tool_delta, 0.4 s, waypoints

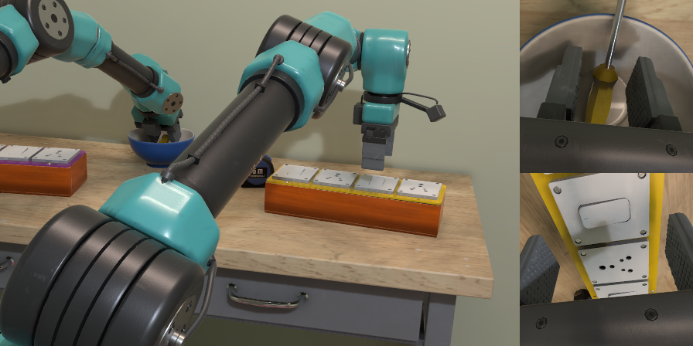R 229 383 1314, 0 100 0, -31 0 -95, 91. L -199 450 1643, 18 81 56, 95 -1 -30, 39. Camera 506, 1 31 95, 100 -3 0

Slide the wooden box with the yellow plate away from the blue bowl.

R500500500500500501500 L506497455500500500536
